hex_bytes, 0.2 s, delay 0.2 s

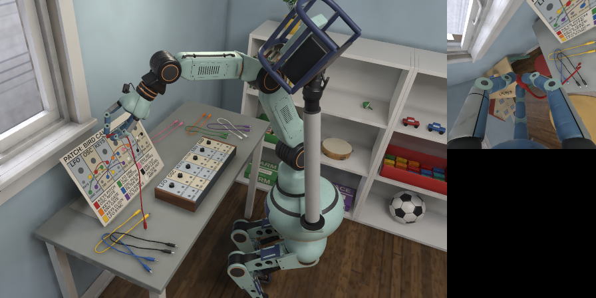R -283 607 898, -59 76 -26, 79 61 -2, 12, tips 0 -18 148, 10 3 146, -12 4 147. Base. Camera 1787, 4 58 81, 100 -7 0

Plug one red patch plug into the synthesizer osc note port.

800800800800800800FFF800800800800800800800800800800800800
